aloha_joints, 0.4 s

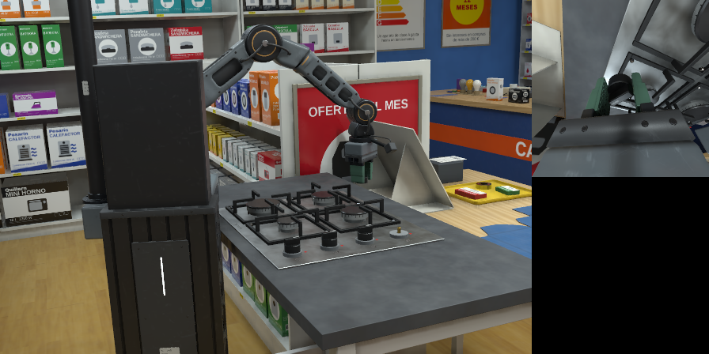R joints 78 46 85 1 49 49, 169 -514 86, 1 1 -100, -80 61 0, 35. Torso joints 574. Base. Camera -1466 -247 470, 98 0 -22, -1 -100 -5
[1.363, 0.802, 1.492, 0.009, 0.852, 0.851, 0.38, 0.574, 0.000, 0.000, 0.000]

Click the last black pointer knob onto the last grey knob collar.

[1.585, 0.815, 1.470, 0.005, 0.856, 1.150, 0.24, 0.574, 0.000, 0.000, 0.000]
